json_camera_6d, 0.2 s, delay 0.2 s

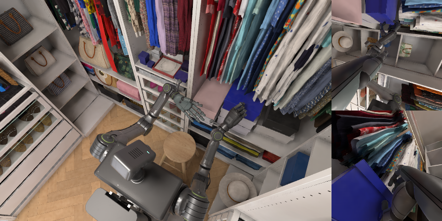R 502 -16 1273, 81 -41 41, 6 -66 -75, 30, tips 20 23 128, 20 88 129, 7 52 89, -12 48 79, -25 47 71. L 142 -1 1178, 5 49 -87, -82 -47 -32, 36, tips 66 -123 88, 32 -171 115, 5 -182 121, -21 -172 116, -47 -144 105. Camera 2107, -5 -51 -86
{"right": {"position": [0.502, -0.016, 1.273], "rotation": [-0.577, -0.636, 0.513, 0.056, -0.657, -0.752], "gripper": 0.030, "thumb": [0.020, 0.023, 0.128], "index": [0.020, 0.088, 0.129], "middle": [0.007, 0.052, 0.089], "ring": [-0.012, 0.048, 0.079], "little": [-0.025, 0.047, 0.071]}, "left": {"position": [0.142, -0.001, 1.178], "rotation": [0.564, -0.734, -0.379, -0.824, -0.470, -0.317], "gripper": 0.036, "thumb": [0.066, -0.123, 0.088], "index": [0.032, -0.171, 0.115], "middle": [0.005, -0.182, 0.121], "ring": [-0.021, -0.172, 0.116], "little": [-0.047, -0.144, 0.105]}}

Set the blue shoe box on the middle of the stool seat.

{"right": {"position": [0.505, -0.020, 1.276], "rotation": [-0.578, -0.635, 0.513, 0.056, -0.657, -0.752], "gripper": 0.030, "thumb": [0.020, 0.023, 0.128], "index": [0.020, 0.088, 0.129], "middle": [0.007, 0.052, 0.089], "ring": [-0.013, 0.048, 0.079], "little": [-0.025, 0.047, 0.071]}, "left": {"position": [0.142, -0.001, 1.178], "rotation": [0.565, -0.733, -0.379, -0.823, -0.470, -0.318], "gripper": 0.036, "thumb": [0.066, -0.123, 0.088], "index": [0.032, -0.171, 0.115], "middle": [0.005, -0.182, 0.122], "ring": [-0.021, -0.172, 0.116], "little": [-0.048, -0.147, 0.101]}}
